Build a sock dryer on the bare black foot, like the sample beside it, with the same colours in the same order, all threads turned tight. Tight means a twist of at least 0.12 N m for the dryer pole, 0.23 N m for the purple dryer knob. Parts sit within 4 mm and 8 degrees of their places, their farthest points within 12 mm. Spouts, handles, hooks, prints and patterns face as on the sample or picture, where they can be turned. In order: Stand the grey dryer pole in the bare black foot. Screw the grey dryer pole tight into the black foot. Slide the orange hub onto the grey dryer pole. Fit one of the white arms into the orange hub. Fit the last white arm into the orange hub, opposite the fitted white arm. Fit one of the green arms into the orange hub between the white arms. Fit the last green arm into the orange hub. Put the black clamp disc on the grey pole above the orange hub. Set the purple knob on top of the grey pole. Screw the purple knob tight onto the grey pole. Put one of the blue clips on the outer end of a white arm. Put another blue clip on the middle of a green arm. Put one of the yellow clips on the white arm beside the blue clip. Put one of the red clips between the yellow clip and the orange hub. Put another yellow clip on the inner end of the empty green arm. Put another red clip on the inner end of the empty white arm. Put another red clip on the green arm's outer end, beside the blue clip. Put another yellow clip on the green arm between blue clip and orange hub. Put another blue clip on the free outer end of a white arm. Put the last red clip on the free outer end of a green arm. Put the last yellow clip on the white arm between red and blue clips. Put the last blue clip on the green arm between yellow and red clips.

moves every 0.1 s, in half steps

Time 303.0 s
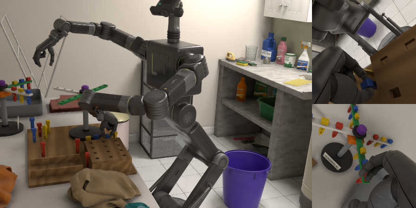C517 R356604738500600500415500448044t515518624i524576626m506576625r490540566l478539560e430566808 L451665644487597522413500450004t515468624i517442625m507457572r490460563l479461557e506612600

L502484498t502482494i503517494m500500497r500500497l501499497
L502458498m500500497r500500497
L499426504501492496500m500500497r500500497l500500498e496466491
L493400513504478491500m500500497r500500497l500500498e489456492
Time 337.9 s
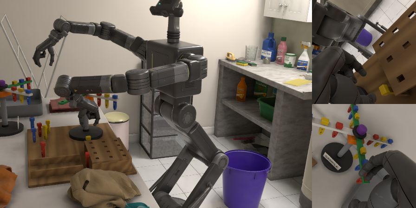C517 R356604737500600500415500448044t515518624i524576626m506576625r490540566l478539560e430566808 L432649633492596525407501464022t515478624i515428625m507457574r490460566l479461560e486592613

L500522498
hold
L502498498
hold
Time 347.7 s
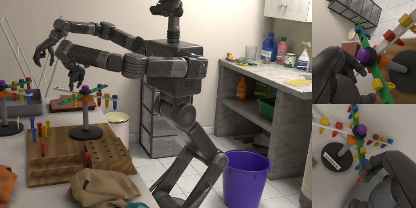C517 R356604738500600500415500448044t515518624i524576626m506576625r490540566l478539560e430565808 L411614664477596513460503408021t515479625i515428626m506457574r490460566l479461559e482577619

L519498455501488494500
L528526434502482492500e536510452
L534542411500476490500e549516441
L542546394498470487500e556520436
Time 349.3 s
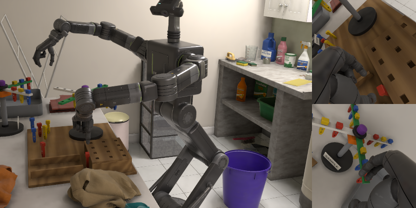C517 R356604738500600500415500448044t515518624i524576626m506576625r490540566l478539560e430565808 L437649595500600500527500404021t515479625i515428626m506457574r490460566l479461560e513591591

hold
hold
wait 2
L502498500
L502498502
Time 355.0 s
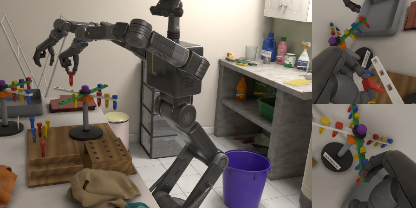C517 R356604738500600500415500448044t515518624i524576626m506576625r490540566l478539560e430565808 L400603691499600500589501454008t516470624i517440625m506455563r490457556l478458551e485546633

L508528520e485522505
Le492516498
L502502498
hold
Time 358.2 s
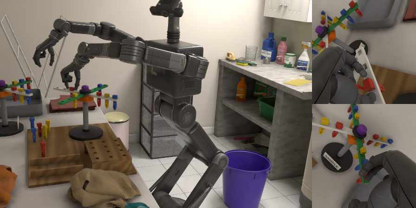C517 R356604738500600500415500448044t515518624i524576626m506576625r490540566l478539560e430566808 L400623694499600499591501460020t515477624i515430625m506456569r490459562l478461555e479565629

Lm500500505r500500503l500500502
Lr500500502l501500502
L504484501m500500502r500500502e496514499
L504460501l500500502e496516497
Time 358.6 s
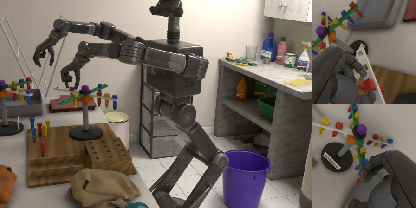C517 R356604738500600500415500448044t515518624i524576626m506576625r490540566l478539560e430565808 L400621694499600499591501460020t515477624i515429625m506457574r490459565l479461558e479566629

L503446495500498498500r500500502l500500502
L502446490
L498466469501490494500
L490492437502476492500
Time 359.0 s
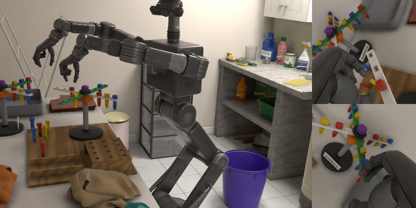C517 R356604738500600500415500448044t515518624i524576626m506576625r490540566l478539560e430565808 L400613692501600499593499462020t515477624i515429625m506457574r490459566l478461560e480565628

L485512401504460493500
L482520376507450495500
L483518364509442496500e524500460
L482516360509440498500
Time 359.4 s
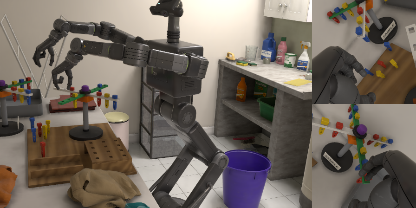C517 R356604737500600500415500448044t515518624i524576626m506576625r490540566l478539560e430565807 L396616669505600505600495494020t515477624i515429625m506457574r490459566l478461560e484566620

L481514363507440497500
L481516363507440495500
L481522363507438495500
L483530364509438498500e502518492
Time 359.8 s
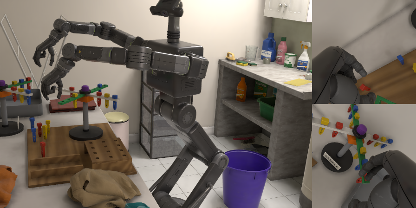C517 R356604738500600500415500448044t515518624i524576626m506576625r490540566l478539560e430565808 L391621638504599514591491541020t515477624i515429625m506457574r490459566l478461560e487568615

L487546371508442502500e502526490
L491564382507448507500e500536488
L497588404505456513500e508550479
L503606433503468523500e519556469
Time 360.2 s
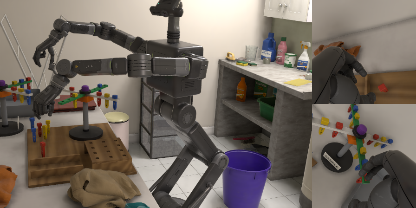C517 R356604738500600500415500448044t515518624i524576626m506576625r490540566l478539560e430566808 L388633617495598518574492567020t515477624i515429625m506457574r490459566l478461560e488575612

L507604467502482523500e520552473
L506582491501492516500e509542487
L502550502500496508500e498526502
L501520504
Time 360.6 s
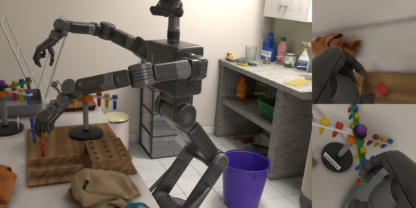C517 R356604738500600500415500448044t515518624i524576626m506576625r490540566l478539560e430566808 L388651613481597518568499573020t515477624i515429625m506457574r490459566l478461560e490584608

L502502502498500502500
hold
hold
hold
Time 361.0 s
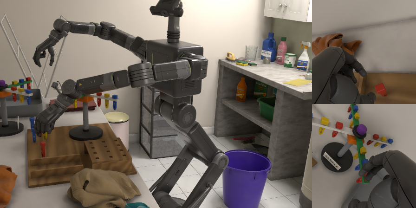C517 R356604738500600500415500448044t515518624i524576626m506576625r490540566l478539560e430566808 L388651614481597518568500573020t515477624i515429625m506457574r490459566l478461560e490584609

hold
L500514502500498500500t500498500
L495532505500496500500t501492499i501506499m500500499r500500498l501500499
L492546509t500498500i500501500m500500501r500501500l501500500
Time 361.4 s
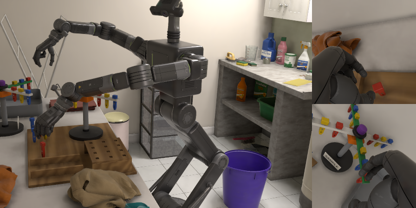C517 R356604738500600500415500448044t515518624i524576626m506576625r490540566l478539560e430565808 L387655614481597517567500574016t515474624i516431625m506457574r490459566l479461559e489586610

L492548509500498500500t500493498i500506499m500500499r500500499l500500499
L494544509t499503501i499498501m500500501r500500501l500500501
L494534507500498502500t500504501
L499518504
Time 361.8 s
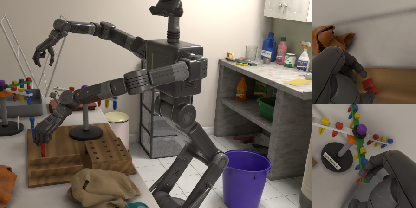C517 R356604738500600500415500448044t515518624i524576626m506576625r490540566l478539560e430565808 L385664616481597517566500575016t515475625i515430626m506457574r490460566l479461560e486593614

Lt500502500
hold
L502498498
hold
L502498500
hold
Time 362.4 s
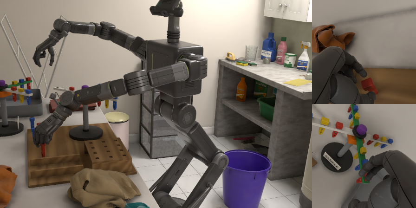C517 R356604738500600500415500448044t515518624i524576626m506576625r490540566l478539560e430565808 L385665616480597517566500575018t515476625i515430626m506457574r490460567l479461560e486593614

hold
hold
L502496500
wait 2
L504498501
hold
Lt500494500i500506500
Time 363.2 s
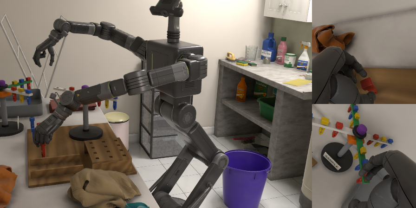C517 R356604738500600500415500448044t515518624i524576626m506576625r490540566l478539560e430565808 L385665616480597517566500575018t515476625i515430626m506457574r490460567l479461560e486593614

hold
Lt500494500i500506500
Lt500495500i501506500
Lt500495500i501506500
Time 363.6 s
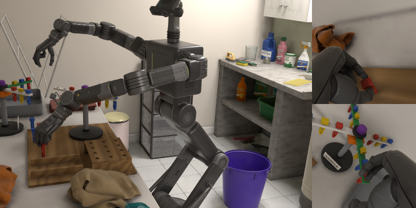C517 R356604738500600500415500448044t515518624i524576626m506576625r490540566l478539560e430565808 L385665616480597517566500575007t515469625i515437626m506457574r490460567l479461560e486593614

Lt500495500i501506500
Lt500497499i500505499r500500499l500500499
Lt501490497i501511496m500500498r500500497l500500498
Lt502484494i503516493m500500497l501500497
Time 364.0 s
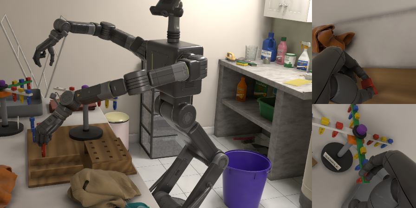C517 R356604738500600500415500448044t515518624i524576626m506576625r490540566l478539560e430565808 L385665616480597517566500575005t515468625i516440626m506457574r490460566l478461559e486593614

Lt502482493i503516493m500500497r500500497
L502484500t502481494i503517494m500500497r500500497l501499497
L502458500m500500497r500500497e501474496
L500426510500502500500t501483494m500500497r500500497l500500498e499454496
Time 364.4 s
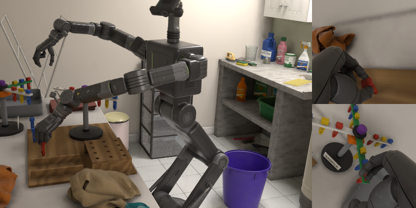C517 R356604738500600500415500448044t515518624i524576626m506576625r490540566l478539560e430565808 L385662616480597517566500575003t515466624i517440626m507456570r490460561l479460555e486591613

L496404530500504500500i502518493m500500497r500500497l500500498e496444501
L491392555500508498500e491440513
L486386577498510498500t502483494m500500497r500499497l500499498
L486386587498512498500
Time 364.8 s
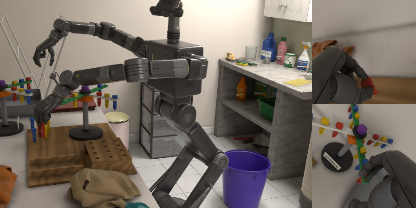C517 R356604738500600500415500448044t515518624i524576626m506576625r490540566l478539560e430566808 L383641626482597517569500572003t515466624i516441626m507456566r490460558l478460553e485579615

L486388591498512500500m500500497l500499498
L488392591498514500500e481448545
L491394594498516498500m500499498r500499499l500499499e477446554
L500398600498518498500
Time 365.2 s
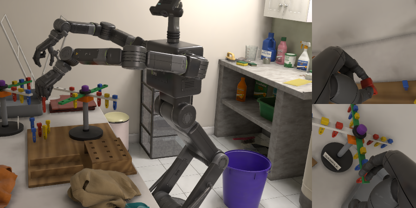C517 R356604738500600500415500448044t515518624i524576626m506576625r490540566l478539560e430566808 L380622643484597517575501566003t515466624i516441626m507456564r490459557l478459551e481568624

L509406608498520498500e485468546
L520420614496526497500r499498499e484490538
L533434619497530495500e487492534
L549454620497534495500
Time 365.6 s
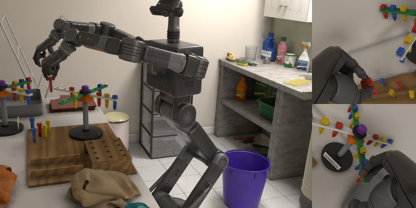C517 R356604738500600500415500448044t515518624i524576626m506576625r490540566l478539560e430565808 L383603668490598518586500551004t515466624i516441626m507455563r490457556l478458551e479563631

L563470621497538495500
L577486616497542495500e505480507
L588494612501546496500e508478500
L595498603503550496500e507486493
